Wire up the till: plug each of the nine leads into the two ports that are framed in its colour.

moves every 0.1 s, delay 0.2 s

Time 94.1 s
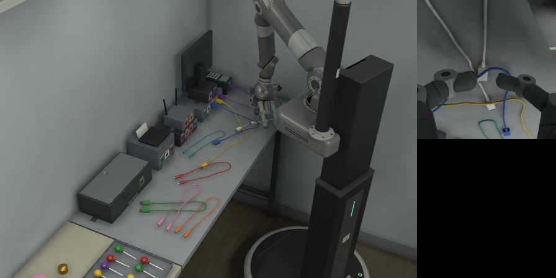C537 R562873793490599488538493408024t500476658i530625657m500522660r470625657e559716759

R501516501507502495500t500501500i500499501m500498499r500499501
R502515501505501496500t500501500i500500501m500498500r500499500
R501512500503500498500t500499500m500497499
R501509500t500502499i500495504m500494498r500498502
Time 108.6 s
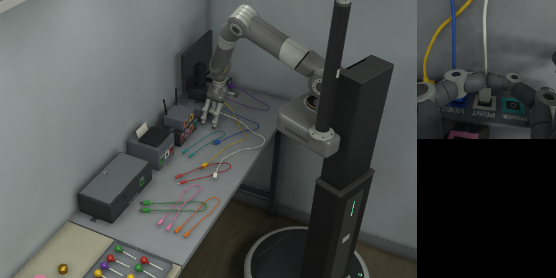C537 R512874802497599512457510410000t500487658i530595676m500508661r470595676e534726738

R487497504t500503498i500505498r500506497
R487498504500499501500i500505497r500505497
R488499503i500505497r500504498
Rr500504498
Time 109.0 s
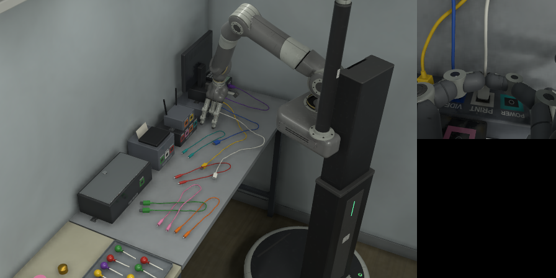C537 R511874803495599513459510409000t500486658i530600674m500508660r470600674e535726739

Ri500503498m500495497r500503498
Ri500503499r500502499
Ri500502499r500502499
Ri500501499m500496498r500502499
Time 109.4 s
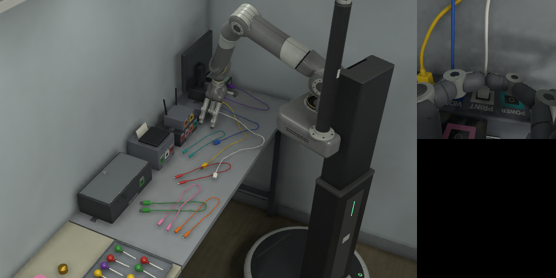C537 R510874803495599513459510409000t500486658i530606671m500508661r470605671e535726739

R494499501i500501499
R497499500
R499500500
R500500500r500501499
R500500500t500502498i500505497m500499498r500505497
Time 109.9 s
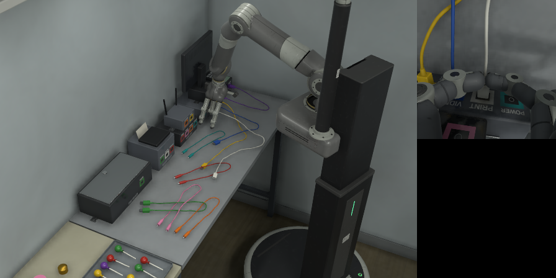C537 R510874803494599513459510409000t500486658i530607670m500508661r470607670e535725739

R500500500500500500500t500499499i500512492m500504499r500512492
Rt500497500i500516488m500507500r500516488e503498503
Rt500496500m500507500
Rr500507494
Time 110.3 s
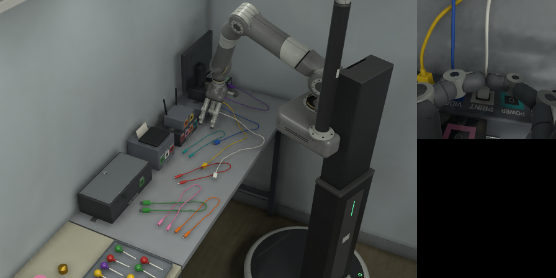C537 R510874803494599513460510409001t500485658i530615665m500510660r470615665e536725740

Rm500502500
hold
hold
hold
hold
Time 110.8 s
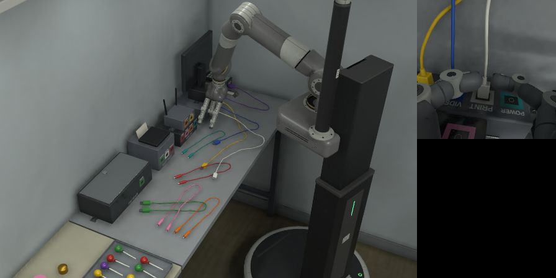C537 R510874803494599513460510409010t500482658i530624657m500515660r470625657e536725741

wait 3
R501497500
R502493499t500496500m500504500
R504487495500498500500t500493500m500507500
R506482489499495501500
R508481478498488501500
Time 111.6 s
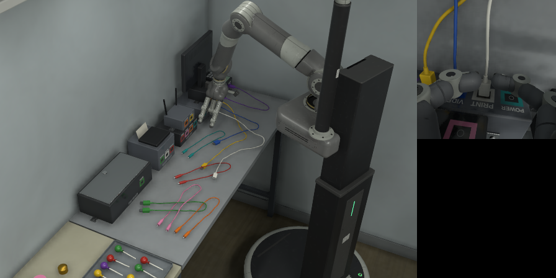C537 R511872803494599513460510409014t500480658i530624657m500517660r470625657e537724740

R509485467497480501500
R508491456495472501500
R506497450494467501500
R505502447494464501500
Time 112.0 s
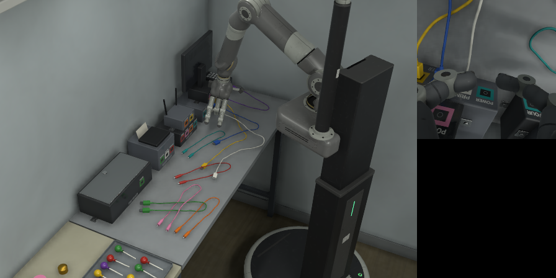C537 R514864791490599508482506402024t500475658i530624657m500522660r470625657e543713739

R504507447494464500500e508495506
R504514451494467499500e496505501
R503519457494472499500e491511501
R502518469496480499500e491512502
